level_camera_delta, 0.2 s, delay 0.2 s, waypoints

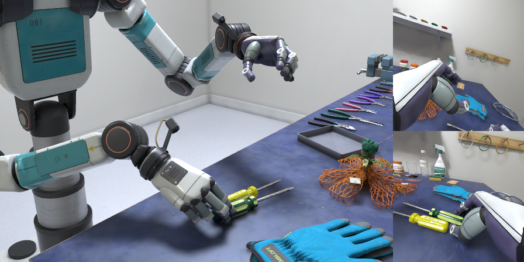R 40 405 645, 58 80 11, 52 -26 -82, 21, tips 18 29 121, 24 64 123, 6 65 122, -8 30 76, -18 31 67. L 138 184 807, -18 44 -88, -87 35 35, 48, tips 15 -15 122, 21 -77 123, 4 -80 123, -12 -80 120, -28 -82 106. Camera 423, -1 36 93, 100 2 0

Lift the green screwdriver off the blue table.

R499469499501500499485t500523491i497486496m500489496r500498494l502498494 L483494447516517486499t500501500i500498499m500501500r500500500l500501500
